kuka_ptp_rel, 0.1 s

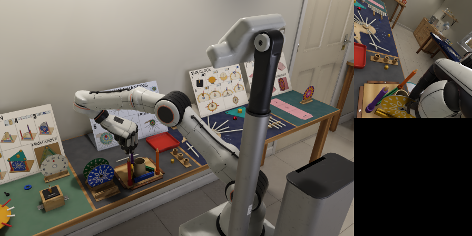R joints -28 46 60 -80 148 92, 593 175 146, -7 -10 -99, -59 -80 12, 0, tips 21 57 176, 23 75 178, 9 64 89, -14 60 80, -31 59 73. Torso joints 463. Base. Camera -440 625 923, 73 -49 -48, -55 -84 2

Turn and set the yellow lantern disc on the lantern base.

PTP_REL {A1 0.06, A2 0.23, A3 0.18, A4 0.77, A5 -0.93, A6 0.84}
